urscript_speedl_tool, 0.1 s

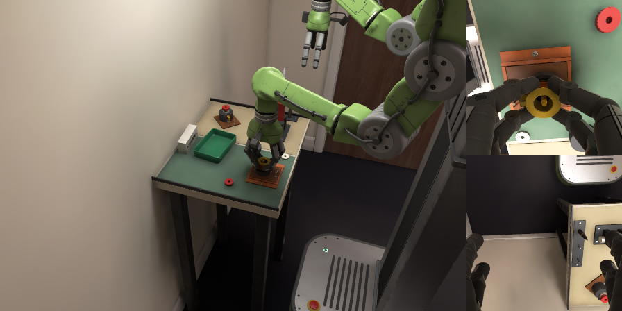R 267 557 1190, 0 100 0, -34 0 -94, 126, tips 18 -74 147, 18 74 147, -18 74 147, -18 -74 147. L 84 715 828, 0 100 0, -90 1 43, 7, tips 19 10 146, 18 -13 145, -18 -17 146, -18 15 146. Base. Camera 761, 0 64 77, 100 0 0

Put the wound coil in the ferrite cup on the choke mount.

speedl(in_tool([-0.003, -0.001, 0.001, 0.00, 0.00, 0.00]), a=5) # right
rq_move(0) # right
set_thumb([0.000, 0.000, 0.000]) # right
set_index([0.000, 0.000, 0.000]) # right
set_middle([0.000, 0.000, 0.000]) # right
set_ring([0.000, 0.000, 0.000]) # right
speedl(in_tool([0.000, -0.001, 0.020, 0.00, 0.00, 0.00]), a=5) # left
rq_move(255) # left
set_thumb([0.000, 0.000, 0.000]) # left
set_index([0.000, 0.000, 0.000]) # left
set_middle([0.000, 0.000, 0.000]) # left
set_ring([0.000, 0.000, 0.000]) # left
set_base([0.000, 0.000, 0.00])
